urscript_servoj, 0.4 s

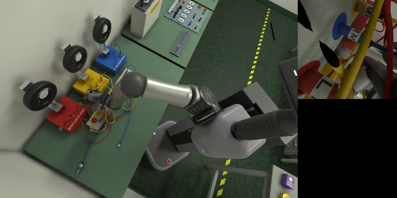R joints 113 30 -16 100 24 61 -72, 433 -531 84, -11 -89 -44, 99 -14 4, 3, tips 13 28 90, 15 50 92, 6 38 53, -9 36 47. Torso joints 813. Base. Camera 428 -128 891, -31 -24 -92, -86 48 17
servoj([1.9684, 0.5308, -0.2759, 1.7451, 0.4201, 1.0632, -1.2604])
rq_move(244)
set_thumb([0.013, 0.028, 0.090])
set_index([0.015, 0.050, 0.092])
set_middle([0.006, 0.038, 0.053])
set_ring([-0.009, 0.036, 0.047])
set_torso([0.813])
set_base([0.000, 0.000, 0.0000])

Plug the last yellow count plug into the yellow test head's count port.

servoj([2.0437, 0.4909, -0.2875, 1.8220, 0.4543, 1.0764, -1.2799])
rq_move(219)
set_thumb([0.014, 0.023, 0.091])
set_index([0.014, 0.056, 0.092])
set_middle([0.006, 0.037, 0.060])
set_ring([-0.009, 0.034, 0.054])
set_base([0.000, 0.000, 0.0001])
